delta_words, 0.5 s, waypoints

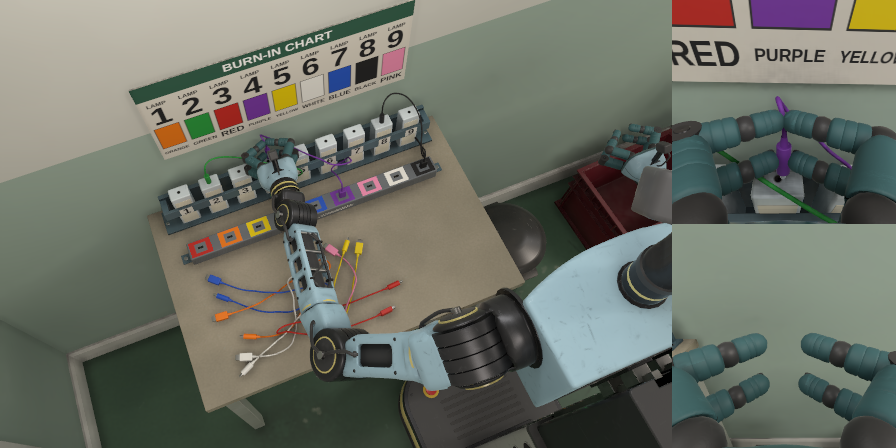R 607 1148 743, -37 8 92, 93 0 38, 22, tips 19 -19 109, 19 19 109, -19 19 109, -19 -20 109. L -172 1157 720, -35 20 92, 93 -1 36, 0, tips 19 6 108, 19 -7 108, -19 -11 108, -19 11 108. Base. Camera 2125, -1 91 41, 100 1 0

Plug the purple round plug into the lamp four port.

R right 0 tipaway 0 open 1t500500500i500501500m500500500r500500500 L left 4 down 3 near 3 tipaway 0 open 1t500496498i500507495m500507495r500493495
